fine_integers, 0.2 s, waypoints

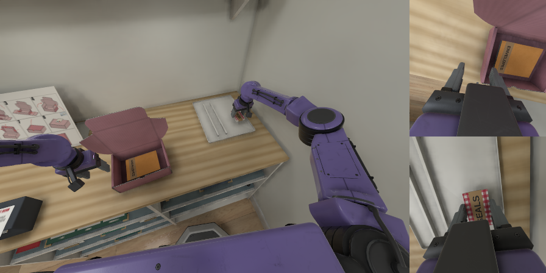R 714 -292 872, 27 4 -96, 16 -99 0, 53. L 402 368 947, 17 5 -98, 26 -96 -1, 60. Base. Head -8 52. Camera 125 -11 1448, 61 -8 -79, -14 -99 0
71382,-29202,87166,-30789,-2428,-4360,5345,40172,36796,94679,-30740,-4108,-2693,5971,0,0,0,-1378,9086

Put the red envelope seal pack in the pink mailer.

69775,-26688,90114,-30770,-2490,-4329,4870,40092,36803,94709,-30744,-4111,-2707,5971,-3,-2,-2,-1376,9086
